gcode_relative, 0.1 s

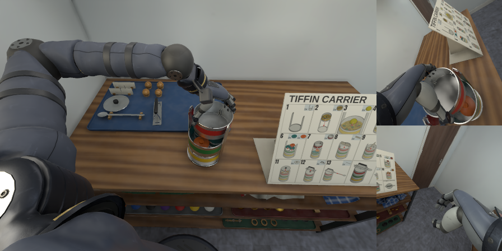R 208 -550 323, 35 -1 -94, 80 -52 30, 26, tips 15 26 124, 24 67 125, 6 67 125, -10 40 66, -21 39 59. L 469 147 175, 0 -2 -100, -81 59 -1, 96, tips 16 22 117, 22 -114 119, 4 -112 123, -12 -109 120, -28 -105 102. Head 30 49. Camera 118 39 541, 57 33 -75, 50 -87 0

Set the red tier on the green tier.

T2 G91 G1 X-6.1 Y0.5 Z-1.3
